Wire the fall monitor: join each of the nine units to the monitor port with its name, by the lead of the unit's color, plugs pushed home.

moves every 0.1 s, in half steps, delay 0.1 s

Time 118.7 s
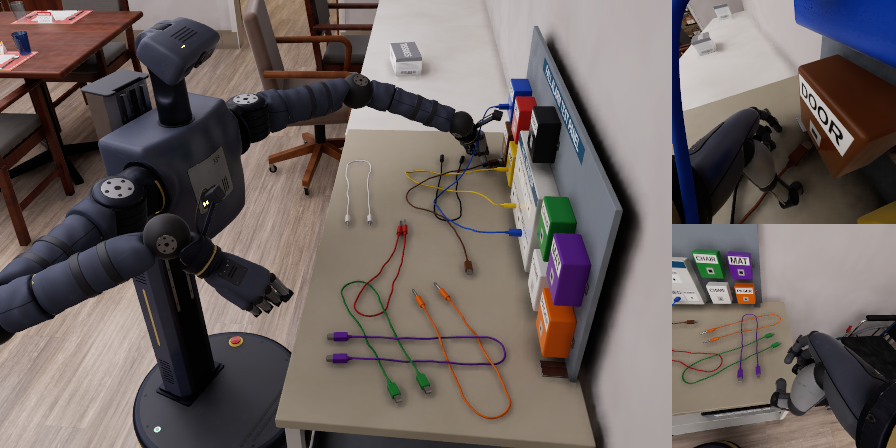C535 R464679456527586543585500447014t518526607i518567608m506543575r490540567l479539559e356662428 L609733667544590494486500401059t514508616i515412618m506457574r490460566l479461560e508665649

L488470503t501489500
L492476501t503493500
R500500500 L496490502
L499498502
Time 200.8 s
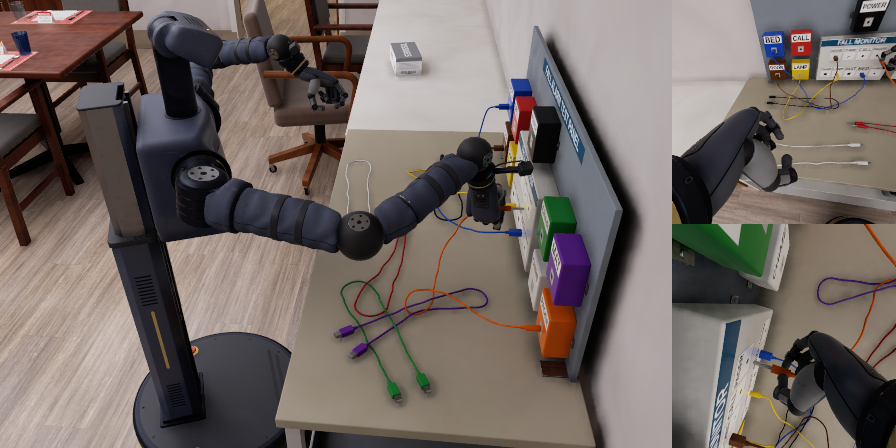C535 R590700548550552569485584448002t518534606i519557608m506545563r490543556l478541551e504670486 L489679648515587452405499470014t517474607i518432608m506456574r490460566l479461559e390658703

R508498499
R507498498
R507498498
R507498498
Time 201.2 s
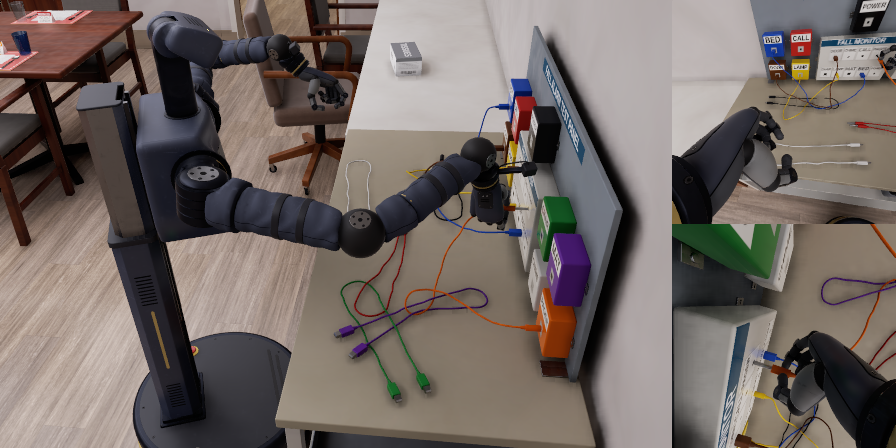C535 R592700548551551569485584448002t518534606i519557608m506545563r490543556l478541551e505670487 L489679648515587452405499470014t517474607i518432608m506456574r490460566l479461559e390658703

R505498496
R505498496
hold
R501498498
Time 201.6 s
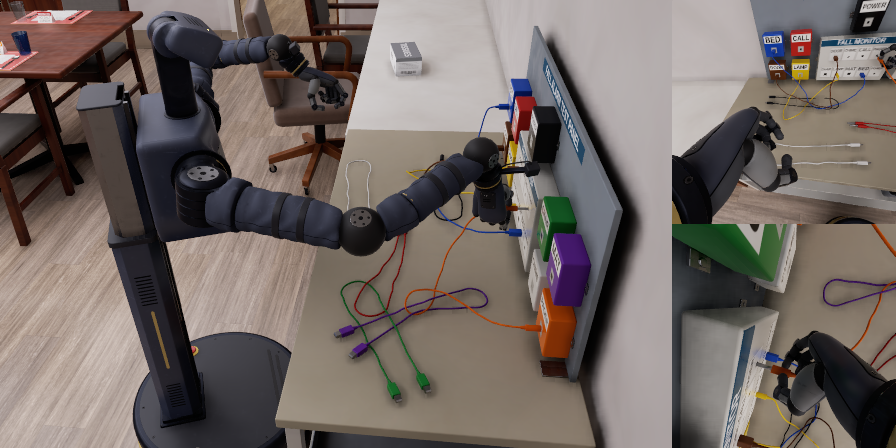C535 R593699548551551569485584448002t518534606i519557608m506545563r490543556l478541551e505669488 L489679648515587452405499470014t517474607i518432608m506456574r490460566l479461559e390658703

hold
hold
hold
hold
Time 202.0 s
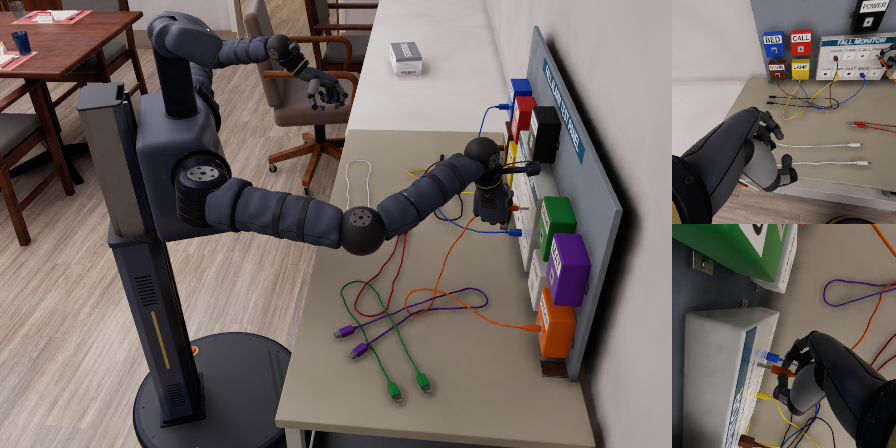C535 R593699547551551569485584448002t518534606i519557608m506545563r490543556l478541551e505669488 L489679648515587452405499470014t517474607i518432608m506456574r490460566l479461559e390658703

R518500496
R535500494t501507496i501491495m500499501r500500501
R531500496t502513493i503486491
R517502498t502514492i503484490
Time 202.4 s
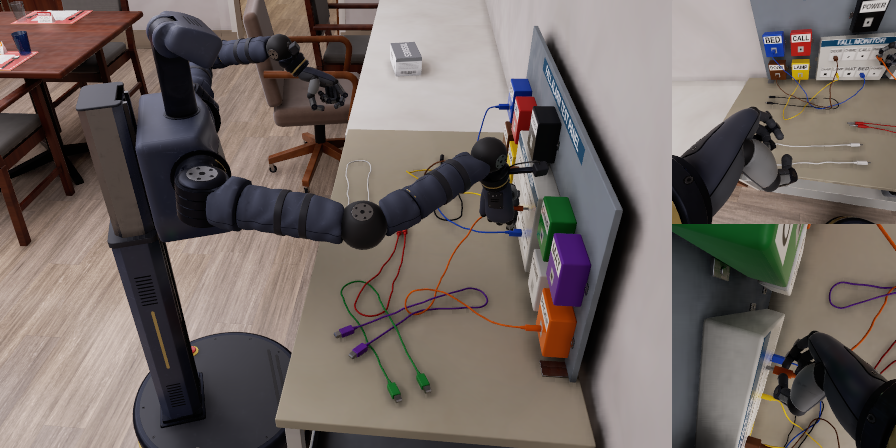C535 R597699547551551569485584448001t518534606i518557608m506545563r490543556l478541551e506668491 L489679648515587452405500470014t517474607i518432608m506456574r490460566l479461559e390658703

R507502498t503518490i504481487
R501502498t503515492i504484489
Rt501505498i501494497
R498502499t500499500i500501500
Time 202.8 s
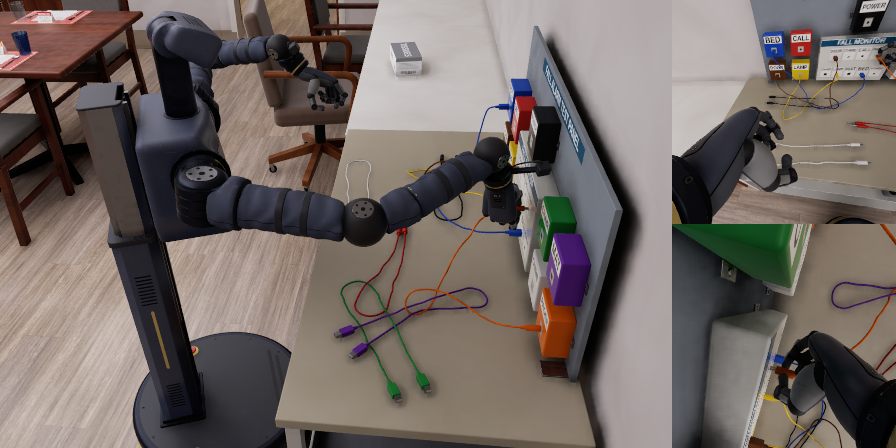C535 R598699547551551569486584448001t517534606i518557608m506544563r490543557l478541551e507668493 L489679648515587452405499470014t517474607i518432608m506456574r490460566l479461559e390658703

Rt500498500i500503500
R500502500t500497500i499504499
hold
R497500500t500498500i500501500
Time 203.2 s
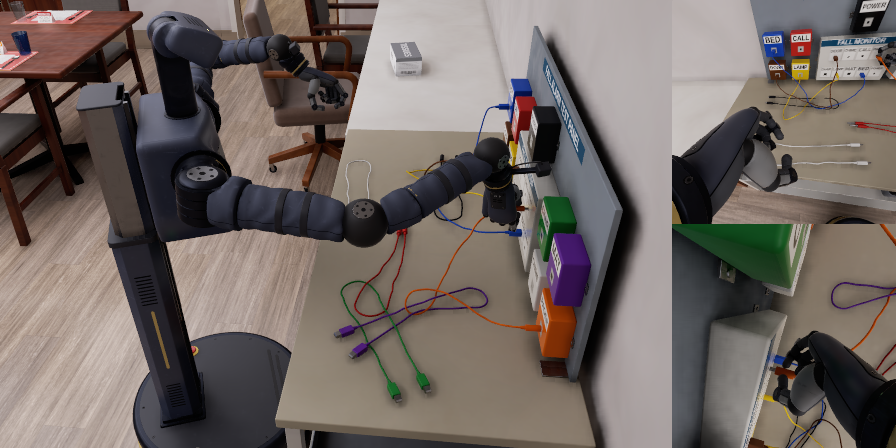C535 R598699547551551569485584448005t517532606i518560608m506544563r490543557l478541551e507668493 L489679648515587452405499470014t517474607i518432608m506456574r490460566l479461559e390658703

R488500503499502494500i500502501m500500501r500500501l500500501
R475500506497504488500t500501500i500501500m500499505r500500503
R470500507496506485500m500499507r500498506l501498505
R472498507496506485500m500499507r500499504l500499503
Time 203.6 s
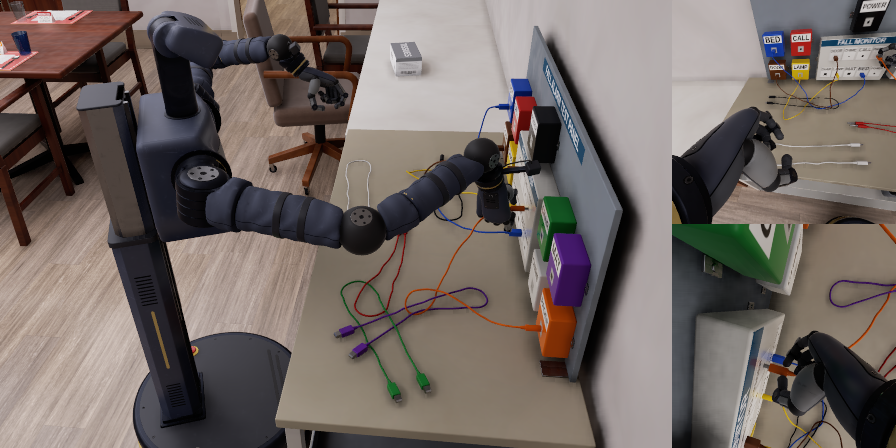C535 R595699548555549567489584447006t517531606i518561608m506544567r490543559l478541552e505669488 L489679648515587452405499470014t517474607i518432608m506456574r490460566l479461559e390658703

R484500505m500500505
R495500504500500497500m500500502r500500502l501499503
R500500500m500500502r499499503
Rt500504500i500496500r500498505l501499504
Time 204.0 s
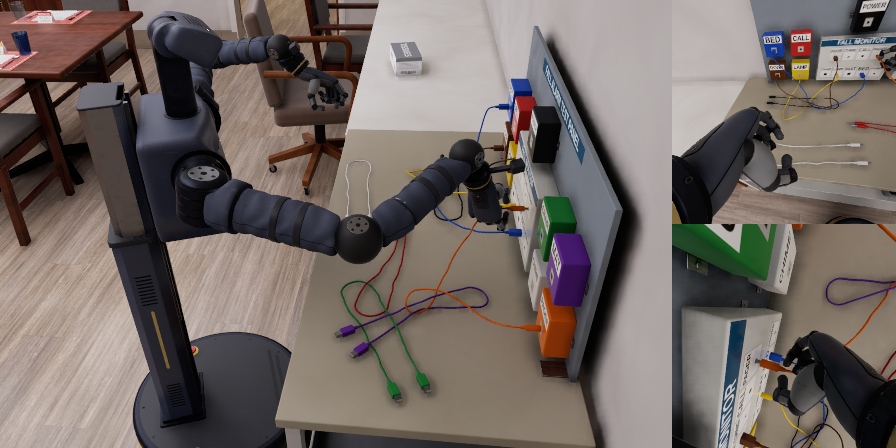C535 R592699548559547565493584446005t517532606i518562608m506543572r490542563l479539557e504671484 L489679648515587452405499470014t517474607i518432608m506456574r490460566l479461559e390658703

Rt500505500i500495500m500501502r500499503
hold
Ri500495500
Rt500501500i500495500
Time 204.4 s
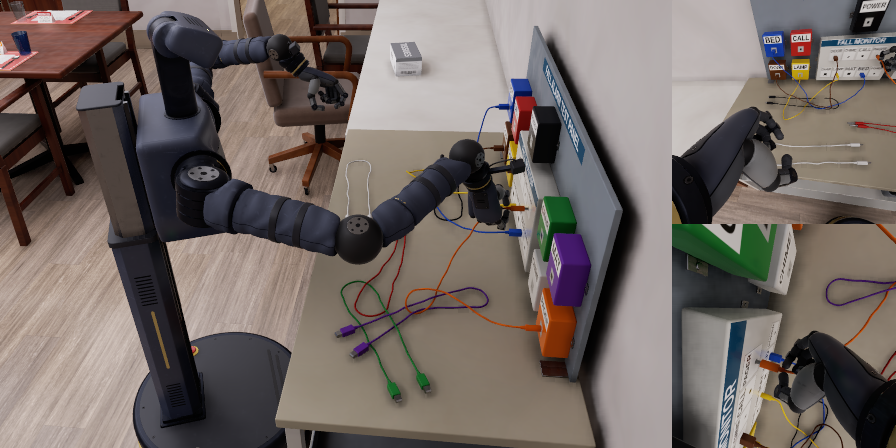C535 R592699548559547566493584446000t517537606i518557608m506544574r490540567l479539560e504671483 L489679648515587452405499470014t517474607i518432608m506456574r490460566l479461559e390658703

Rt500501500i500499500
Rt500502500
Rt502511493i503487492m500500499r500500498l500501499
Rt504523483i506476482m500500497r500500497l500500497
Rt506530473i508470471m500500497r500500497
Rt505529475i508472473m500500497r500500497l501500497
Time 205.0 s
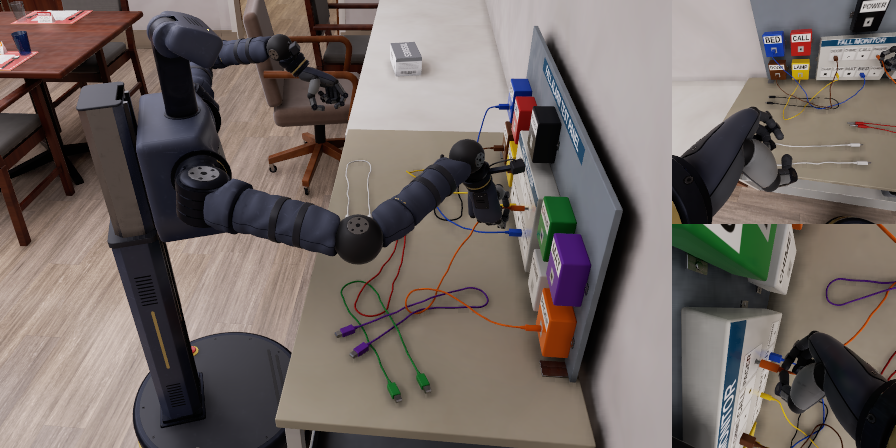C535 R592699548559547566493584446000t518539606i519554608m506544572r490540564l479539558e504671483 L489679648515587452405499470014t517474607i518432608m506456574r490460566l479461559e390658703

R506500499t504526479i507474477m500500497r500500497
R511500498t504526478i507473476m500500497r500500497l501501498
R515500496t506528475i508471473m500500497r500500497l500500498
R518502496t506529474i508470472m500500497l500500498
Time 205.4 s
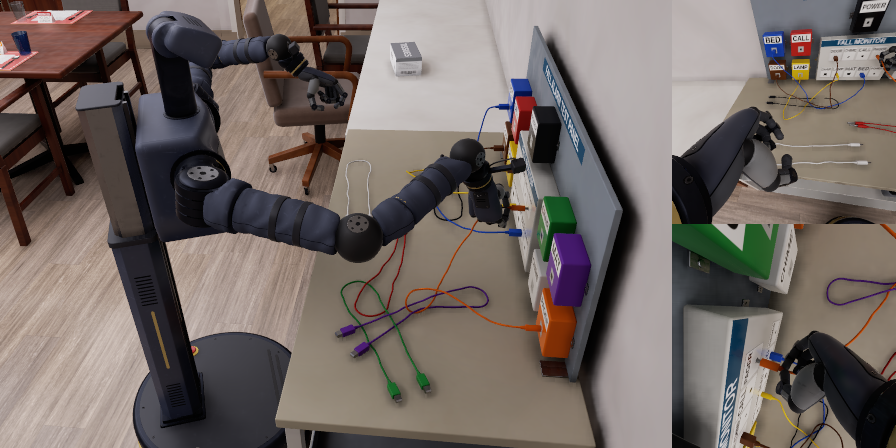C535 R593699549559547566493584446000t517540605i519554607m507544569r490540561l479540555e504671484 L489679648515586452405500470014t517474607i518432608m506456574r490460566l479461559e390658703

R519502494m500500497r500501497l500500498
R518502496m500500497l500501498
R515502496t506529473i508469471m500500497r500501498
R518502496
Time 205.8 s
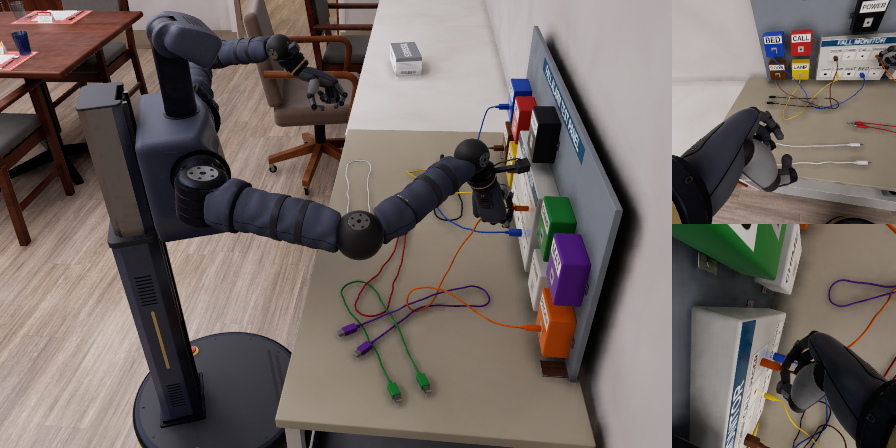C535 R595699548559547566493584446000t517542605i519555607m507544565r490541558l479540552e504671486 L489679648515586452405500470014t517474607i518432608m506456574r490460566l479461559e390658703

R521504496m500501498r499501498l500501499
R522504497
Rt507526475r500501499l500501499
hold
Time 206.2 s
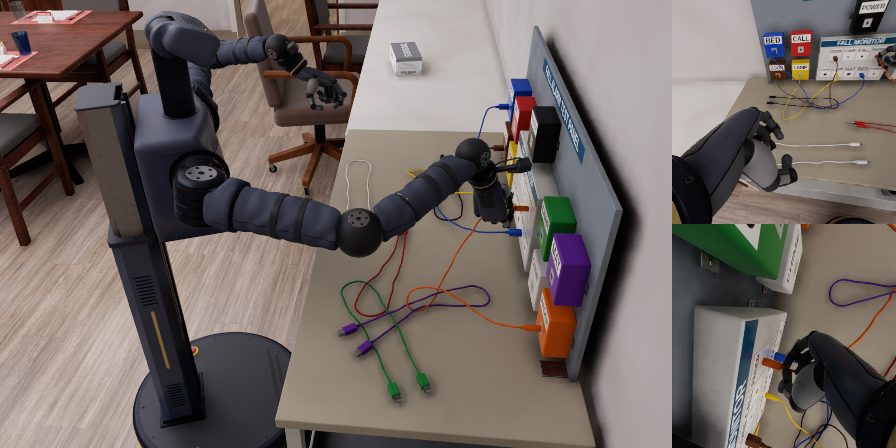C535 R595699549559547566493584446000t515544603i519557606m507545562r490542556l478541551e505670487 L488679648515586452405500470014t517474607i518432608m506456574r490460566l479461559e390658703

Rt508526477i509467473r500501499
hold
hold
R510502497
R501500498500500500500t508525478i508469476
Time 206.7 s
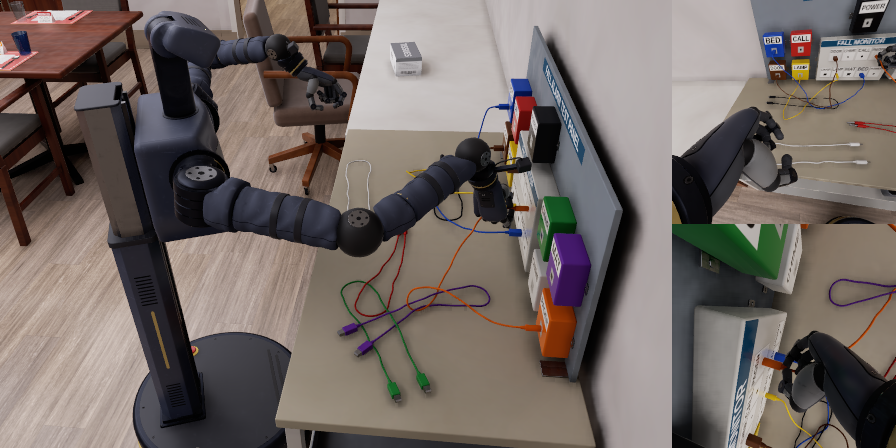C535 R595699549559547565492584446000t515544603i519557606m507545562r490543556l478542551e505670488 L488679648515586452405500470014t517474607i518432608m506456574r490460566l479461559e390658703

R500500500t506518487i506474483m500499503r500499502l500499501
Rt503503498i501492496m500498507r500498507l501498505
Rt502488503i499506501m500500508r500498506l501498508
Rt502486503i499510501m500500508
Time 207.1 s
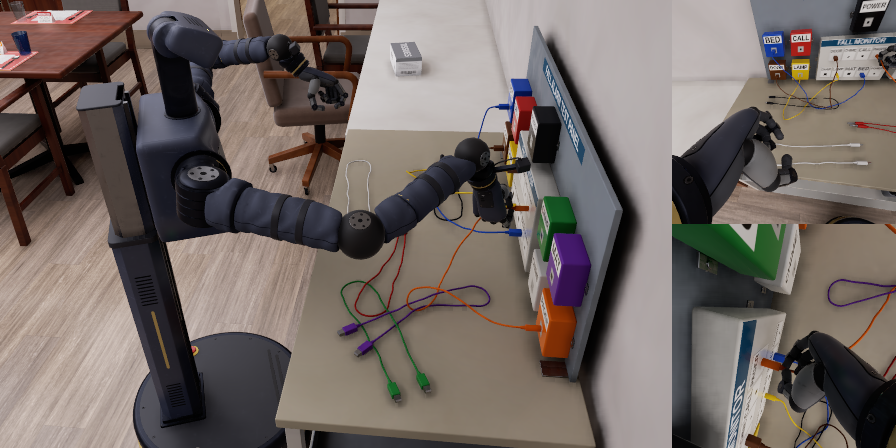C535 R595699548559547565492584446000t516542604i519556607m507544566r490541558l478540552e505670486 L489679648515587452405499470014t517474607i518432608m506456574r490460566l479461559e390658704

Rt502486503i499510501r500500502
Rt500494500i499505500r500500502l500500502
Rt500500499i500501500m500500502r500500502
R494498498i500499500r500500502
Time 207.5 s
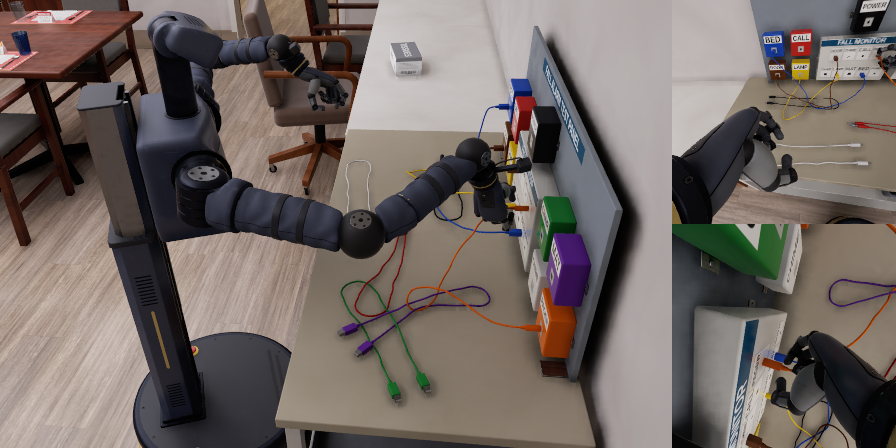C535 R595699549559547565492584446012t518527607i518566608m507543573r490541563l479539559e505670487 L489679648515587452405499470014t517474607i518432608m506456574r490460566l479461559e390658703

R478486486r500500502
R459474474500498500500i500499500
R451468469494490501500
R453472470487478500500t499497500i499502500
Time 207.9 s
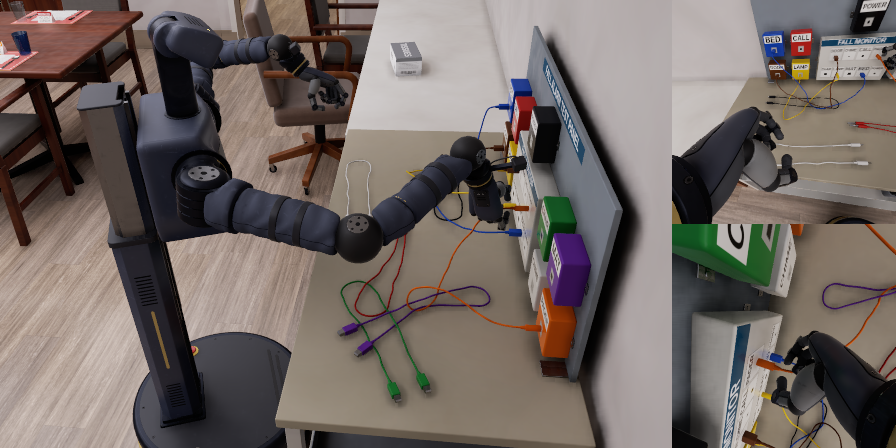C535 R591696546559547566493584446010t518529606i518565608m507543575r490540566l479539560e503670481 L489679648515586452405499470014t517474607i518432608m506456574r490460566l479461559e390658703

R454474475482464501500
R449476482477456500500i500502500
R442480487475452496500
R440486490475452494500
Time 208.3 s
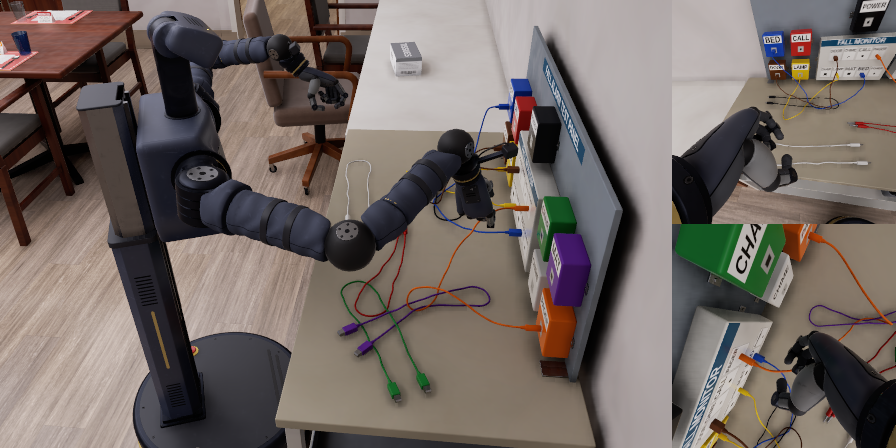C535 R579690541542556571507576436013t517527606i517567608m507543575r490540566l479539560e499666473 L489679648515587452405499470014t517474607i518432608m506456574r490460566l479461559e390658703

R439488495475452494500
R438490496476452492500
R438490496478452489500
R438490493478452486500
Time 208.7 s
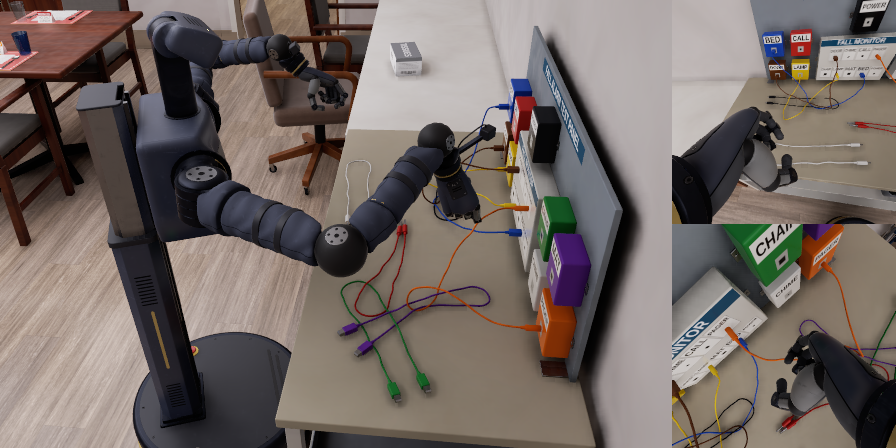C535 R565688539520568571536562430014t517526606i517567608m507543575r490540566l479539560e495664466 L489679648515587452405499470014t517474607i518432608m506456574r490460566l479461559e390658703

R437488491479452484500
R438486489480452483500
R440486487484452481500
R439486485486452479500
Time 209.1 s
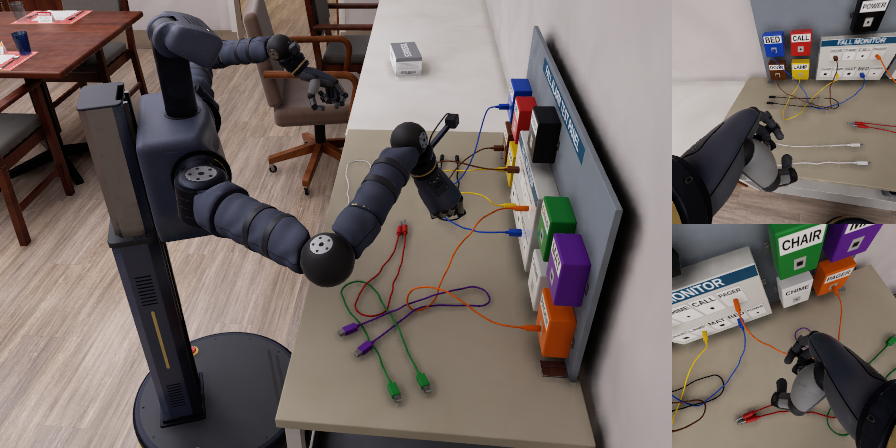C535 R551686537504577563566545440014t517526606i517567608m507543575r490540566l479539560e489663458 L489679648515587452405499470014t517474607i518432608m506456574r490460566l479461559e390658703

R439484485488450479500
R438484483488450479500
R438486483490452477500
R438484483494452475500
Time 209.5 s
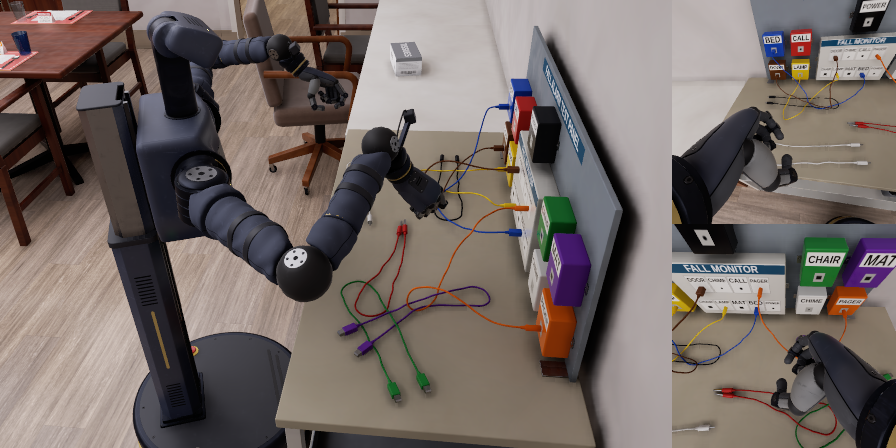C535 R537683533496583555590528466014t517526606i517567608m507543575r490540566l479539560e479662448 L489679648515587452405499470014t517474607i518432608m506456574r490460566l479461559e390658703

R438486483496452475500
R438486483498454476500
R445488487501458478500
R456490489502464481500
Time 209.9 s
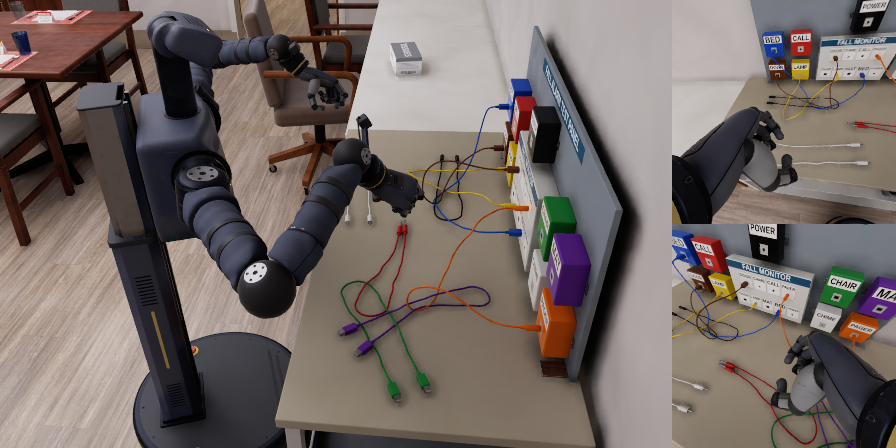C535 R523680529493586550600508499014t517526606i517567608m507543575r490540566l479539560e463662438 L489679648515587452405499470014t517474607i518432608m506456574r490460566l479461559e390658703

R474496495500480490500
hold
R502500501502498501500
hold
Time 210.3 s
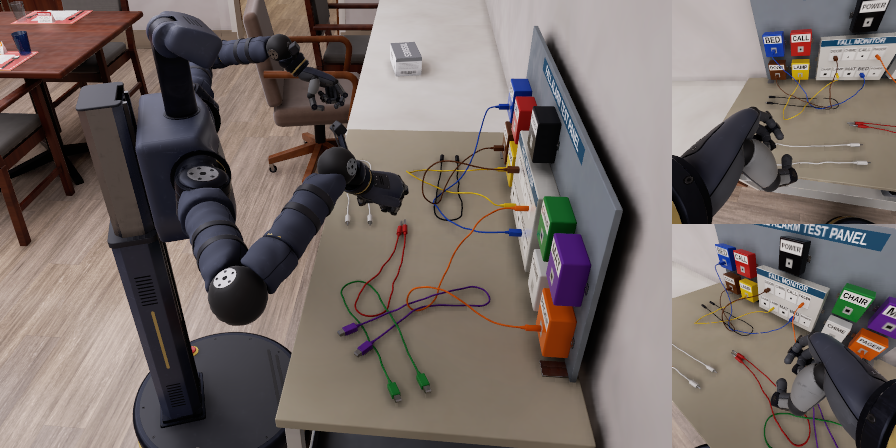C535 R517679528493587549599500515014t517526606i517567608m507543575r490540566l479539560e454661434 L489679648515587452405499470014t517474607i518432608m506456574r490460566l479461559e390658703

hold
B500500499
B500500494
B500500483
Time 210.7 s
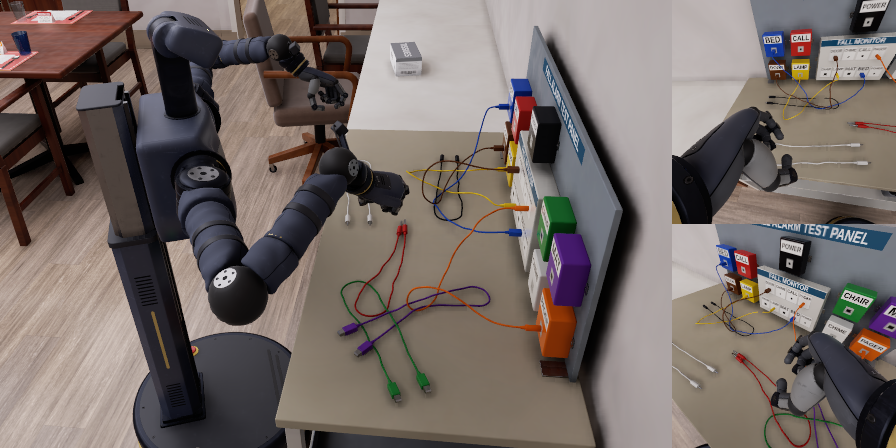C535 R517679528492586550599500516014t517526606i517567608m507543575r490540566l479539560e454661434 L489679648515587452405499470014t517474607i518432608m506456574r490460566l479461559e390658703

B500500470
R500500497 B500500458
R498500496 L501498496 B500500448
B500500439
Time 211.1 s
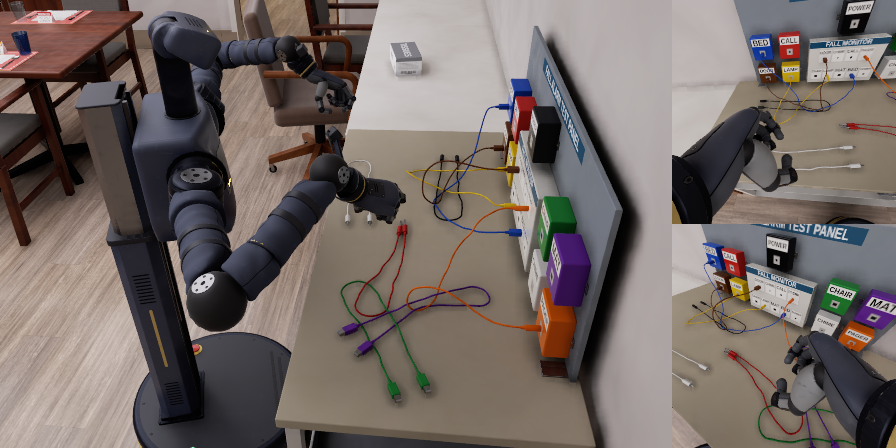C535 R514679518496587550600500508014t517526606i517567608m507543575r490540566l479539560e444661430 L496679640511586451403499478014t517474607i518432608m506456574r490460566l479461559e402658704

R500500497 L501500498 B500500432
B500500427
R498500499500502500500 B500500424
B500500423
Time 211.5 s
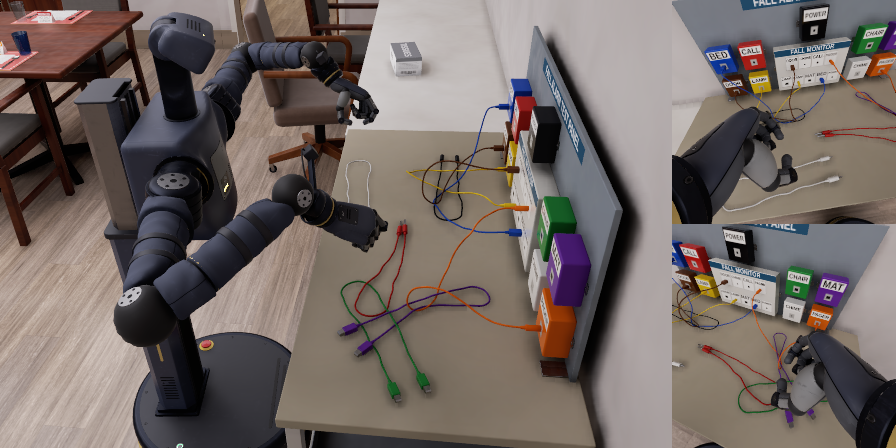C535 R503679495506586550599500488014t517526606i517567608m507543575r490540566l479539560e416661423 L509679619501586450400499498014t517474607i518432608m506456574r490460566l479461559e430657700

B500500424
B500500427
B500500433
B500500440
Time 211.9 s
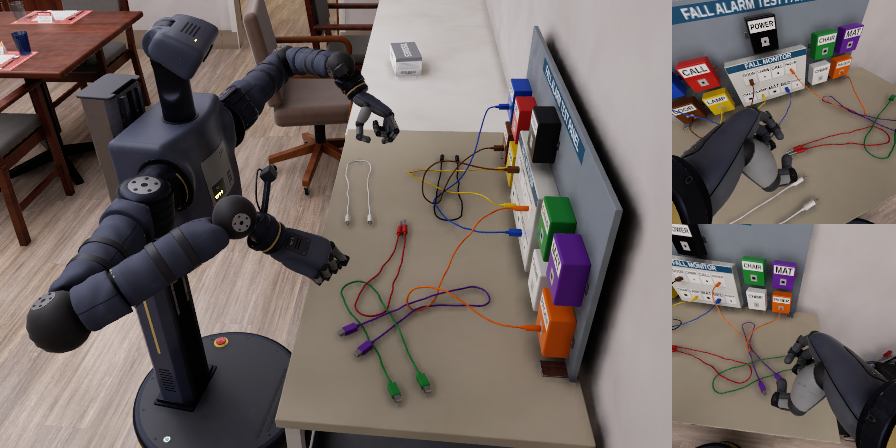C535 R484679473518586547594500465014t517526606i517567608m507543575r490540566l479539560e383661423 L519679591489587451402499521014t517474607i518432608m506456574r490460566l479461559e460657688

B500500448
R502500501 B500500457
B500500469
R502500501 L500500503 B500500481
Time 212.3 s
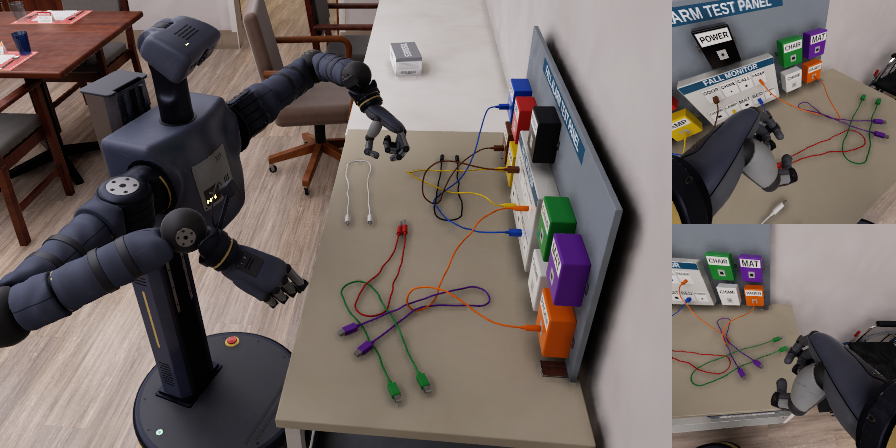C535 R469679460525586543587500450014t517526606i517567608m507543575r490540566l479539560e361661427 L522679571481587454407499536014t517474607i518432608m506456574r490460566l479461559e480657676

hold
R503500502500498500500
L500500503
R500500500
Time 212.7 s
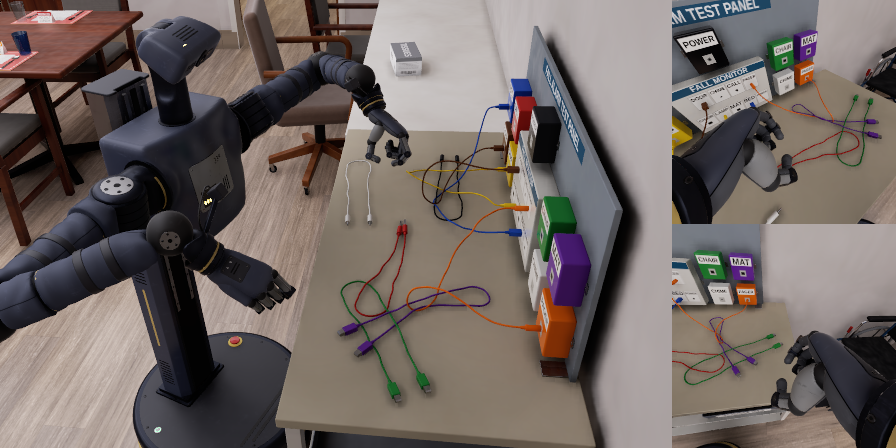C535 R465679458527586543585500447014t517526606i517567608m507543575r490540566l479539560e357661428 L522679567480587454408499539014t517474607i518432608m506456574r490460566l479461559e484657674

hold
hold
L498502496
L493514472500508500500
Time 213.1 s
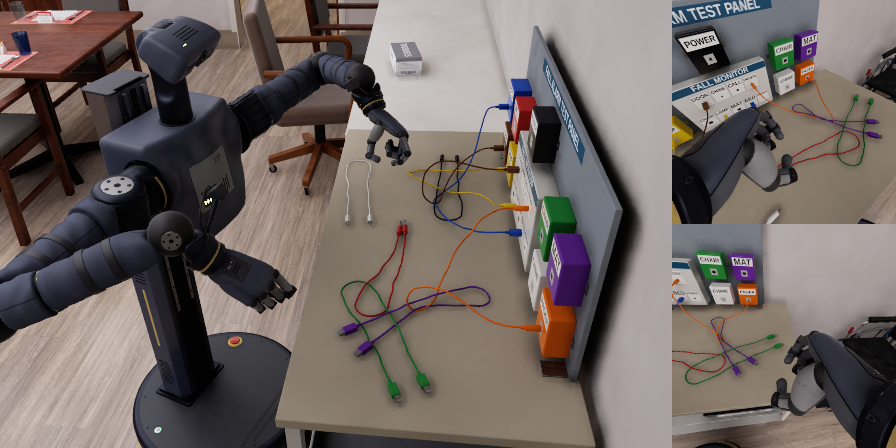C535 R465679458526586543585500448014t517526606i517567608m507543575r490540566l479539560e357661428 L522679568480587454408499539014t517474607i518432608m506456574r490460566l479461559e483658674

L486526442500516500500
L481538416500520500500
L477546400500524500500
L474550391498528499500e575466416
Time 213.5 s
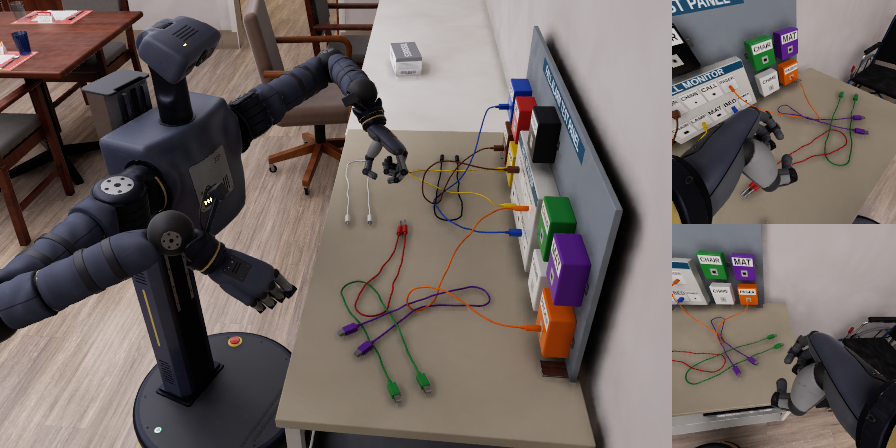C535 R465679458526586543585500448014t517526606i517567608m507543575r490540566l479539560e357661428 L519686554474587457413499550014t517474607i518432608m506456574r490460566l479461559e491653668

L472552387497528500500e575470406
L472552387497528500500e572482394
L473552385497528500500e565492389
L472552384498528499500
